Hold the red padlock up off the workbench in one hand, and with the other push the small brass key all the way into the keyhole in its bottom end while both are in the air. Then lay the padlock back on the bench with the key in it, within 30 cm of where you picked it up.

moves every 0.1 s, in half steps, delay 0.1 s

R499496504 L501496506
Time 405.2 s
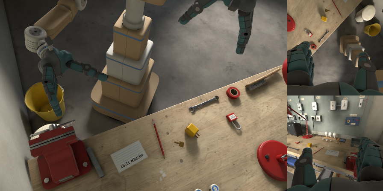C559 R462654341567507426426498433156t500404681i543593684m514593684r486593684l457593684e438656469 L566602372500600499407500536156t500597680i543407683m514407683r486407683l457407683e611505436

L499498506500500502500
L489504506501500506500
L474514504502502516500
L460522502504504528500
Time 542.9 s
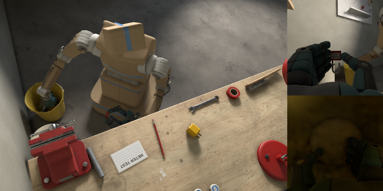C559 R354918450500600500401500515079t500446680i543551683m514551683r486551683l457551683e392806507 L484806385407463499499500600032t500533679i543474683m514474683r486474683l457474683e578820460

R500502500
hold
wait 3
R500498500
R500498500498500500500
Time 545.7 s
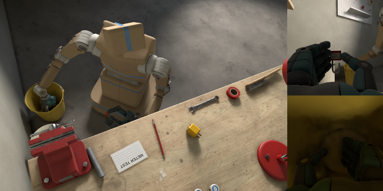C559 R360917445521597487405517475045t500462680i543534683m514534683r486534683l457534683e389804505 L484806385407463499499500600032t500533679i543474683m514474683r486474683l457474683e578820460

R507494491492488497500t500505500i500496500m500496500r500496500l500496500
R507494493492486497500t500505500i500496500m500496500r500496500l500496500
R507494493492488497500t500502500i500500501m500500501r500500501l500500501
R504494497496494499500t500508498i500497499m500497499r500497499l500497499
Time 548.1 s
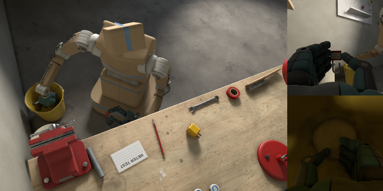C559 R355908449500600500446499584025t500473680i543524683m514524683r486524683l457524683e390802512 L484806385407463499499500600032t500534680i543475683m514475683r486475683l457475683e578820460

R502494498498540500500
R502496500500522500500
hold
hold
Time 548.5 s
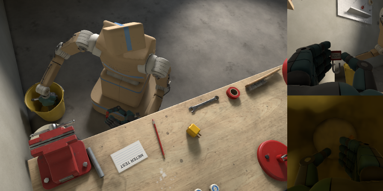C559 R355908448500600500476500597025t500473680i543524683m514524683r486524683l457524683e390802512 L484806385407463499499500600032t500534680i543475683m514475683r486475683l457475683e578820460

R500496500
R500496500500496500500
R500496500500486500500
R498500502500472500500
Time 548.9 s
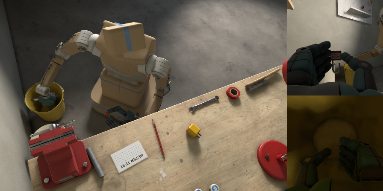C559 R355908448500600500474500596025t500473680i543524683m514524683r486524683l457524683e390802512 L484806385407463499499500600032t500534680i543475683m514475683r486475683l457475683e578820460

R497502505500450500500
R497506506500434500500
R495506507500426500500
R495506507500424500500
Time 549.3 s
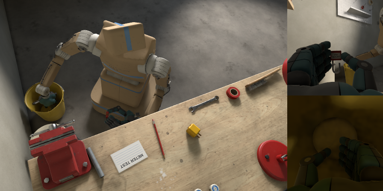C559 R355910449500600500438500578025t500473680i543524683m514524683r486524683l457524683e390802511 L484806385407463499499500600032t500534680i543475683m514475683r486475683l457475683e578820460

R495506507498424500500
R495508507498422500500
R493508505498422500500
R491508505498426498500
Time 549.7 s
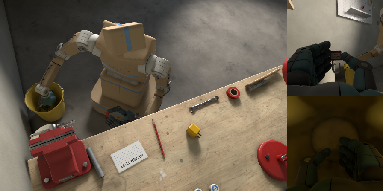C559 R353912451501600499405501530025t500473680i543524683m514524683r486524683l457524683e390802511 L484806385407463499499500600032t500534680i543475683m514475683r486475683l457475683e578820460

R493510507500436498500
R493512507500448498500
R495514507498468500500
R495514505498488500500
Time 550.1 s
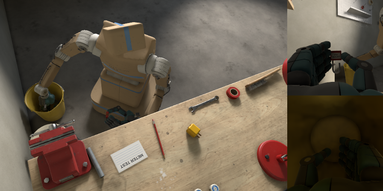C559 R352915452503600499401503485025t500473680i543524683m514524683r486524683l457524683e390803509 L484806385407463499499500600032t500534680i543475683m514475683r486475683l457475683e578820460

R499512504500498500500
R498510502
R500508502500500502500
R500504500
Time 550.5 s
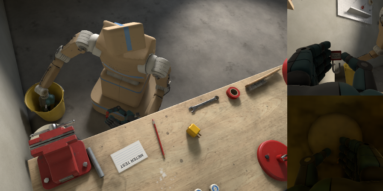C559 R351919453503600499402503483025t500473680i543524683m514524683r486524683l457524683e390805507 L484806385407463499499500600032t500534680i543475683m514475683r486475683l457475683e578820460

R500502500
hold
hold
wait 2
R500498500
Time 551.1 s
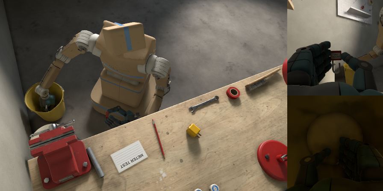C559 R351920453502600499402502483025t500473680i543524683m514524683r486524683l457524683e391805506 L484806385407463499499500600032t500534680i543475683m514475683r486475683l457475683e578820460

R500500500
R502500500
R504498497l500501500
R505498495
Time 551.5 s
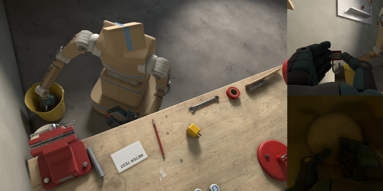C559 R351920453502600499402502482025t500473680i543524683m514524683r486524683l457524683e391805505 L484806385407463499499500600032t500534680i543475683m514475683r486475683l457475683e578820460

R505498493
R505498491
R507498491
R507498491
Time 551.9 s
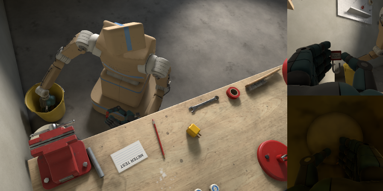C559 R352920451502600500402502483025t500473680i543524683m514524683r486524683l457524683e391806505 L484806385407463499499500600032t500534680i543475683m514475683r486475683l457475683e578820460

hold
hold
Rl500502501
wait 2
R505498495498490498500
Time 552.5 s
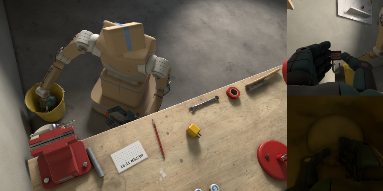C559 R352920451502600500402502483025t500473680i543524683m514524683r486524683l457524683e392806504 L484806385407463499499500600032t500534680i543475683m514475683r486475683l457475683e578820460

R509498493498480498500
R511496490494478499500
R511496492492478497500
R511494494491476495500
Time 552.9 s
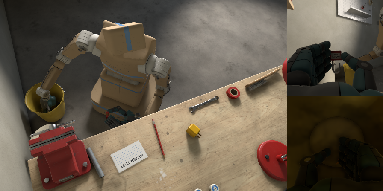C559 R354920449503600498405502470025t500473680i543524683m514524683r486524683l457524683e392807505 L484806385407463499499500600032t500534680i543475683m514475683r486475683l457475683e578820460

R511494494491476495500
R512496496491478495500l500502501
R512496496491478495500
R512496498491476495500
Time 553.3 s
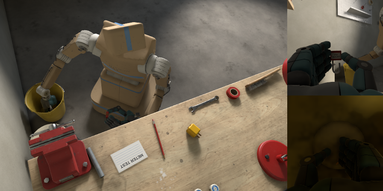C559 R356919448507600493412503453025t500473680i543524683m514524683r486524683l457524683e392806507 L484806385407463499499500600032t500534680i543475683m514475683r486475683l457475683e578820460

R512496498491476495500
R514494496493478493500l500503501
R514494496493480491500
R511494494493486491500
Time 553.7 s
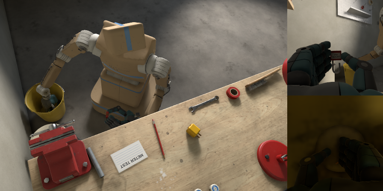C559 R359918447512599490421503439025t500473680i543524683m514524683r486524683l457524683e392805508 L484806385407463499499500600032t500534680i543475683m514475683r486475683l457475683e578820460

R509494493493496491500
R511494490495500491500
R511494490495500491500
R513494490494500489500
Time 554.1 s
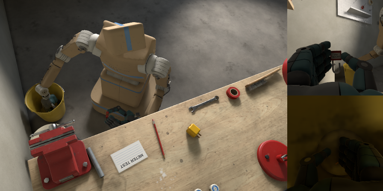C559 R361918446518598487424505436025t500473680i543524683m514524683r486524683l457524683e391804507 L484806385407463499499500600032t500534680i543475683m514475683r486475683l457475683e578820460

R513494492494502489500
hold
hold
R502498500
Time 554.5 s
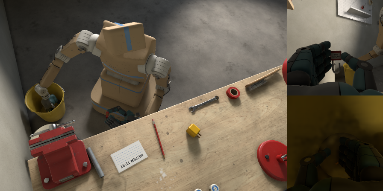C559 R363917444522596484423507436025t500473680i543524683m514524683r486524683l457524683e390804506 L484806385407463499499500600032t500534680i543475683m514475683r486475683l457475683e578820460

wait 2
R504498497497500494500
R506496497495502491500
R508496497494504487500l500504501
R506496499494506485500
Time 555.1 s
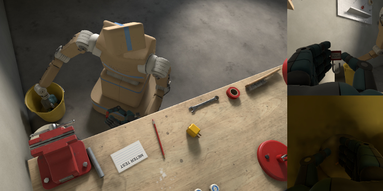C559 R363916444526595482423509437025t500473680i543524683m514524683r486524683l457524683e389804506 L484806385407463499499500600032t500534680i543475683m514475683r486475683l457475683e578820460

R508496499492506485500
R508496499492504487500
R506498499497502490500
R504498499
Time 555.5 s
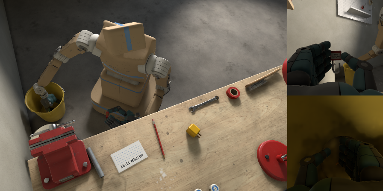C559 R364915444533591477422513439025t500473680i543524683m514524683r486524683l457524683e388804505 L484806385407463499499500600032t500534680i543475683m514475683r486475683l457475683e578820460

R504496499
R502494502
R492488503503504504500
R481484507508508513500l500503501
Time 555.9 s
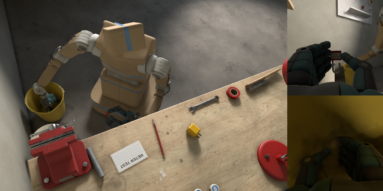C559 R364915444534591477422514439026t500473680i543524684m514524684r486524684l457524684e388803504 L483806385407463499499500600032t500534680i543475683m514475683r486475683l457475683e578820460

R471484510513510522500l500501500
R463488511518512528500l500500501
R461490511520520529500l500499500
R467488511520530526500l500499500
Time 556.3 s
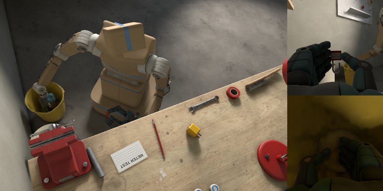C559 R357913446516598486415506448026t500473680i543524684m514524684r486524684l457524684e388801509 L484806385407463499499500600032t500534680i543475683m514475683r486475683l457475683e578820460

R481490511516546516500l500500499
R493490509511564509500l500501500
R501492508508576503500l500501500
R503492508508580499500l500501500
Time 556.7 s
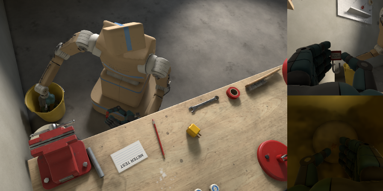C559 R353911448501600494401501486025t500473680i543524683m514524683r486524683l457524683e389802511 L484806385407463499499500600032t500534680i543475683m514475683r486475683l457475683e578820460

R505492507506580499500l500501500
R505490507506582499500l500501500
R507492507504582499500l500501500
R505492503502580500500l500501500
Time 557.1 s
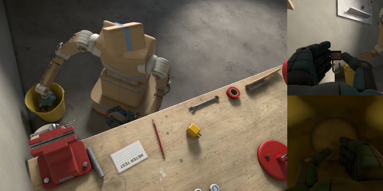C559 R354910450500600499411501546025t500473680i543524683m514524683r486524683l457524683e390802512 L484806385407463499499500600032t500534680i543475683m514475683r486475683l457475683e578820460

R504494501502580500500l500501500
R504494501500582500500l500501500
R506494501500582500500l500501500
R504492501500582500500l500501500
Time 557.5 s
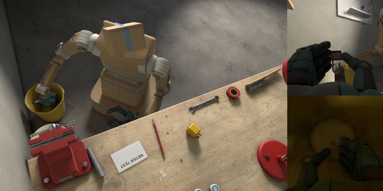C559 R355910450500600500455500589025t500473680i543524683m514524683r486524683l457524683e390802512 L484806385407463499499500600032t500534680i543475683m514475683r486475683l457475683e578820460

R504492499500580500500l500501500
R504494501500576500500l500501500
R504494501500560500500l500501500
R502494500500540500500l500501500
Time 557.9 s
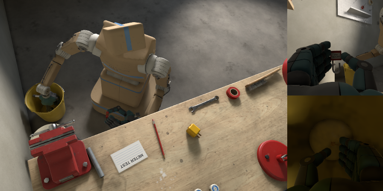C559 R356909450500600500512500599025t500473680i543524683m514524683r486524683l457524683e390802513 L484806385407463499499500600032t500534680i543475683m514475683r486475683l457475683e578820460

R500496500500518500500l500501500
Rl500501500
R500496500498500500500l500501500
Rl500501500
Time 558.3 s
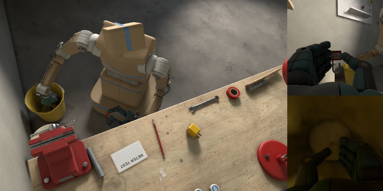C559 R356909450500600500524500597025t500473680i543524683m514524683r486524683l457524683e390802513 L484806385407463499499500600032t500534680i543475683m514475683r486475683l457475683e578820460

Rl500501500
R502498500l500501500
R500504498l500501500
R499514496l500501500
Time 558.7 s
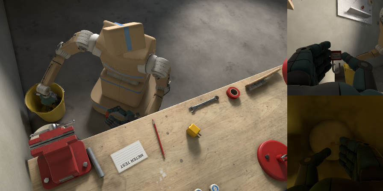C559 R356909450500600500524500597025t500473680i543524683m514524683r486524683l457524683e390801513 L484806385407463499499500600032t500534680i543475683m514475683r486475683l457475683e578820460

R499526494500502500500l500501500
R497534494l500501500
R497534492500502500500l500501500
R499528496l500501500
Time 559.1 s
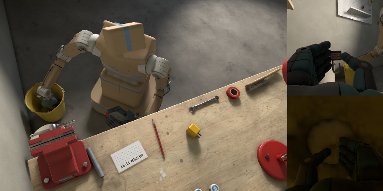C559 R355916449500600500525500597025t500473680i543524683m514524683r486524683l457524683e392805509 L484806385407463499499500600032t500534680i543475683m514475683r486475683l457475683e578820460

R500518498l500501500
R500510500l500501500
R498504500l500501500
R500502500l500501500
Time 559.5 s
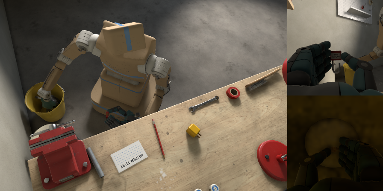C559 R355921449500600500526500597025t500473680i543524683m514524683r486524683l457524683e394808505 L484806385407463499499500600032t500534680i543475683m514475683r486475683l457475683e578820460

Rl500501500
Rl500501500
Rt500499501l500501500
Rl500501500
Rl500501500
Rl500501500
Rt500502501i500498500m500498500r500498500l500497500
Rt500504500i500495500m500495500r500495500l500495500
Rt500504500
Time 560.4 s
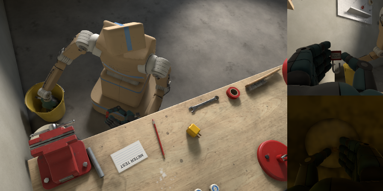C559 R355921448500600500525500597025t500473680i543524683m514524683r486524683l457524683e394808504 L484806385407463499499500600032t500534680i543475683m514475683r486475683l457475683e578820460

Rt500505500i500495500m500495500r500495500l500495500
Ri500495500m500495500r500495500l500495500
Rt500505500i500495500m500495500r500495500l500495500
Rt500505500i500495500m500495500r500495500l500495500
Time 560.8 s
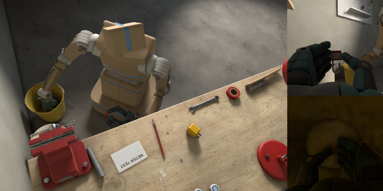C559 R355921448500600499525501597015t500477680i543518683m514518683r486518683l457518683e394808504 L484806385407463499499500600032t500534680i543475683m514475683r486475683l457475683e578820460

Ri500495500m500495500r500495500l500495500
Rt500505500i500495500m500495500r500495500l500495500
Ri500495500m500495500r500495500l500495500
Rt500505500i500495500m500495500r500495500l500495500
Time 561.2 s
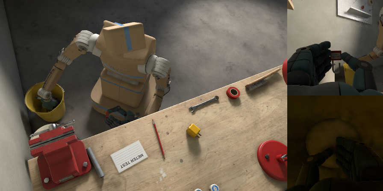C559 R355921448500600499525501597006t500481680i543512683m514512683r486512683l457512683e394808504 L484806385407463499499500600032t500534680i543475683m514475683r486475683l457475683e578820460

hold
Rt500505500
hold
Rt500504500
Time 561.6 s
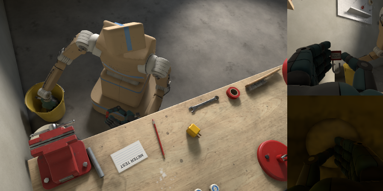C559 R355921448500600499525501597000t500485680i543508683m514508683r486508683l457508683e394808504 L484806385407463499499500600032t500534680i543475683m514475683r486475683l457475683e578820460

Rt500499500
Rt500509496i500496498m500496498r500496498l500496498
Rt500518491i500491496m500491496r500491496l500491496
Rt500525487i500489495m500489495r500489495l500489495
Rt500524487
R501496504
R501490504
R502478502500496500500
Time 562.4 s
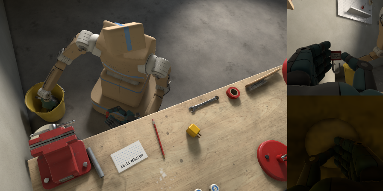C559 R355921449500600500525500597000t500487679i543507683m514507683r486507683l457507683e394808504 L484806385407463499499500600032t500534680i543475683m514475683r486475683l457475683e578820460

R504466499500492502500
R504460499500488502500
R504458499500484500500
R504464499500486498500
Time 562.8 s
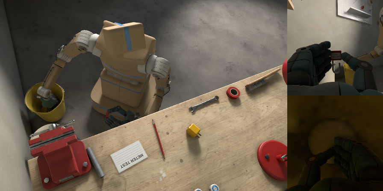C559 R356914448499600500519500598000t500487679i543507683m514507683r486507683l457507683e393806508 L484806385407463499499500600032t500534680i543475683m514475683r486475683l457475683e578820460

R502474500500490500500
R502486500500494500500
hold
hold
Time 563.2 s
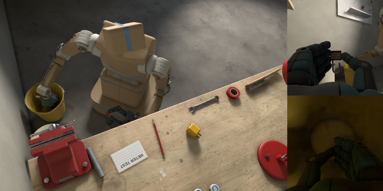C559 R356910448499600500512500599000t500487679i543507683m514507683r486507683l457507683e391803511 L484806385407463499499500600032t500534680i543475683m514475683r486475683l457475683e578820460

R500488500500494500500
R498474500502484500500
R496456503502470502500
R496442503503458504500
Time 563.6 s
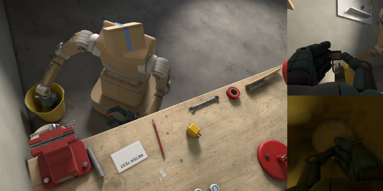C559 R356907448499600501503499600000t500487679i543507683m514507683r486507683l457507683e390802512 L484806385407463499499500600032t500534680i543475683m514475683r486475683l457475683e578820460

R495428505503448508500
R492416503505442509500 Lt500475492r500513495
R491410505510442511500
R491410507512446514500
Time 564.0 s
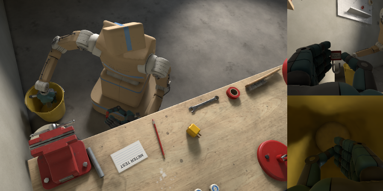C559 R354890449493600502464495593000t500487679i543507683m514507683r486507683l457507683e384793518 L484806385407463499499500600032t500534680i543475683m514475683r486475683l457475683e578820460

R489408508515450520500
R491404507517452524500
R495402505520458527500
R501400504522462529500
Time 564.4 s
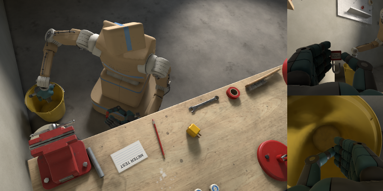C559 R352870450475596508434477572000t500487679i543507683m514507683r486507683l457507683e376780522 L484806385407462499499500600032t500534680i543475683m514475683r486475683l457475683e578820460

R511404492522468525500
R524412483519474518500
R540424466512480502500
R554440452506486487500
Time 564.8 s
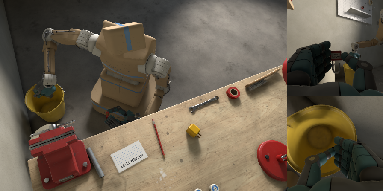C559 R356851448458590513424458550000t500487679i543507683m514507683r486507683l457507683e373777520 L484806385407463499499500600032t500534680i543475683m514475683r486475683l457475683e578820460

R568456438500490472500
R579468432496492460500
R586474433495494452500
R588478437493494447500
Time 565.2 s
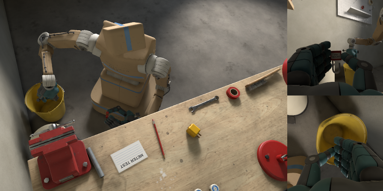C559 R371843434479597510413477543000t500487679i543507683m514507683r486507683l457507683e368777510 L483806385407463499499500600032t500534680i543475683m514475683r486475683l457475683e578820460

R591478441490494445500
R591476445488496443500
R588472451484498442500
R585466456482498442500
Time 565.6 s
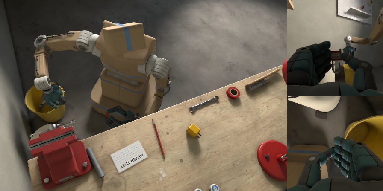C559 R392839422519598503409516539000t500487679i543507683m514507683r486507683l457507683e365776501 L484806385407463499499500600032t500534680i543475683m514475683r486475683l457475683e578820460

R581460460482500442500
R577456461482502442500
R574450463480502442500
R569446462476504445500
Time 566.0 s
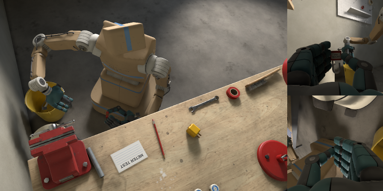C559 R410830414557582492424556534000t500487679i543507683m514507683r486507683l457507683e364774501 L484806385407463499499500600032t500534680i543475683m514475683r486475683l457475683e578820460

R563442463476506445500 L502494500
R559440461476508445500 L504492499
R555436460474508445500 L506488499
R551434463472508447500 L508484499
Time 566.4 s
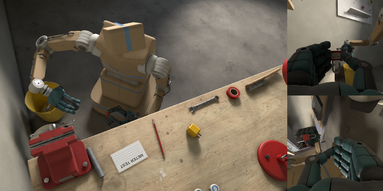C559 R424818405583550477455586523000t500487679i543507683m514507683r486507683l457507683e366779502 L484805384407463500499500600032t500534680i543475683m514475683r486475683l457475683e579820460

R548432465473510449500 L510480499
R544432468473510449500 L510480499
R538436470476510455500 L510480499
R533444475479508463500 L510482497
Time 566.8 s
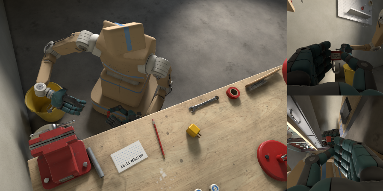C559 R434803398593510465491599506000t500487679i543507683m514507683r486507683l457507683e375792503 L486802384407463500500500600032t500534680i543475683m514475683r486475683l457475683e582819459

R522458485484506474500 L508488497
R513474492492504483500 L504492499
R508486497497502490500
hold
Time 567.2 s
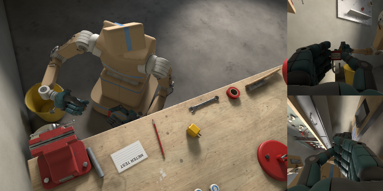C559 R438795394592490461509600496000t500487679i543507683m514507683r486507683l457507683e384801502 L487800383407463500499500600032t500534680i543475683m514475683r486475683l457475683e584818458

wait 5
R502498502
hold
hold
R502496500
hold
R502492500 L502492502
